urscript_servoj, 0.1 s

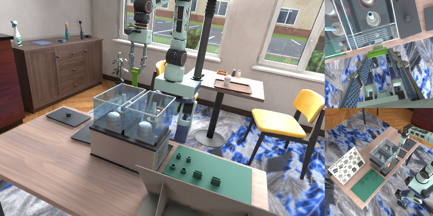R joints 7 -3 -6 113 1 64 -14, 406 -83 397, 10 0 -100, 0 -100 0, 45. Torso joints 349. Base. Camera 1327 389 691, -85 -29 -44, -37 92 11
servoj([0.1193, -0.0467, -0.1111, 1.9702, 0.0198, 1.1212, -0.2392])
rq_move(173)
set_torso([0.349])
set_base([0.000, 0.000, 0.0000])

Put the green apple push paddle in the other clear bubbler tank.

servoj([0.1194, -0.0161, -0.1117, 2.0488, 0.0221, 1.0091, -0.2427])
rq_move(190)
